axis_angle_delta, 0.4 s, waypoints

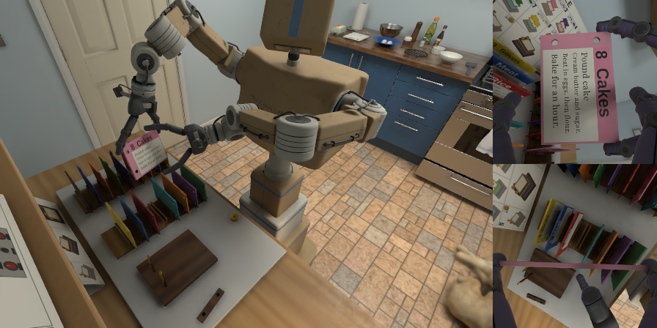R 506 -161 315, 27 -5 -96, -89 -40 -23, 126, tips 0 -85 140, 0 84 140. L 477 -122 285, 83 -51 -22, -3 -44 90, 126, tips 0 72 146, 0 -71 147. Base. Camera 743 478 786, -55 -50 -67, -70 72 4

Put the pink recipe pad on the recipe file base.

right position: 0.0 0.0 0.0; rotation: -0.40 -0.17 0.90 0.1; thumb: 0.0 0.7 0.3; index: 0.0 -1.1 0.5
left position: 1.9 -1.4 -0.1; rotation: -0.77 0.30 -0.56 0.1; thumb: 0.0 0.0 0.0; index: 0.0 0.0 0.0
base: 0.0 0.0 0.0
